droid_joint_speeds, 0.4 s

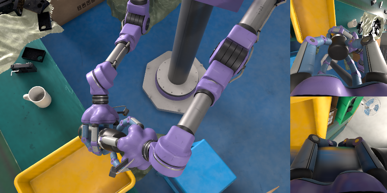R joints 19 -4 97 37 -60 1, 798 -144 272, 87 33 -36, 40 -3 92, 15, tips 0 -21 168, 13 -2 168, -2 13 168, -13 0 169. L joints 73 -14 36 80 -127 169, 756 -83 392, -6 -63 -77, 20 -77 61, 65, tips 0 41 177, 44 0 178, 0 -43 178, -42 0 179. Camera 879 55 1289, -32 -11 -94, -34 94 0

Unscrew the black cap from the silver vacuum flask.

[-0.05, 0.08, -0.03, 0.07, 0.09, -0.03, 1.00, 0.000, 0.000, 0.000, 0.000, 0.000, 0.000, 0.000, 0.000, 0.000, 0.000, 0.000, 0.000, 0.07, 0.06, -0.01, 0.15, -0.13, -0.05, 0.75, 0.000, 0.000, 0.000, 0.000, 0.000, 0.000, 0.000, 0.000, 0.000, 0.000, 0.000, 0.000]
